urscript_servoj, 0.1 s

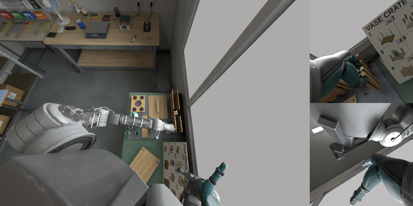R joints -37 16 -17 137 4 75 -5, 255 -161 776, 67 20 72, -68 -23 70, 96, tips 15 -12 123, 21 106 124, 4 106 125, -13 107 122. L joints 3 25 -54 90 11 -35 9, 350 28 183, 1 -1 -100, -70 71 -1, 25, tips 15 -28 124, 23 -68 125, 6 -69 125, -10 -42 56. Torso joints 745. Base. Head 45 69. Camera 200 39 1083, 26 26 -93, 71 -71 0
servoj([-0.6406, 0.2734, -0.2930, 2.3901, 0.0633, 1.3163, -0.0908]) # right
rq_move(0) # right
set_thumb([0.015, -0.012, 0.123]) # right
set_index([0.021, 0.106, 0.124]) # right
set_middle([0.004, 0.106, 0.125]) # right
set_ring([-0.013, 0.107, 0.122]) # right
servoj([0.0484, 0.4291, -0.9457, 1.5708, 0.1964, -0.6075, 0.1631]) # left
rq_move(188) # left
set_thumb([0.015, -0.028, 0.124]) # left
set_index([0.023, -0.068, 0.125]) # left
set_middle([0.006, -0.069, 0.125]) # left
set_ring([-0.010, -0.042, 0.056]) # left
set_torso([0.745])
set_base([0.000, 0.000, 0.0000])
set_head([0.7837, 1.2001])

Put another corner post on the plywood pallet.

servoj([0.0529, 0.5577, -1.0123, 1.7766, 0.2889, -0.6768, 0.0824]) # left
rq_move(227) # left
set_thumb([0.016, -0.044, 0.119]) # left
set_index([0.023, -0.058, 0.122]) # left
set_middle([0.005, -0.061, 0.122]) # left
set_head([0.7820, 1.1996])
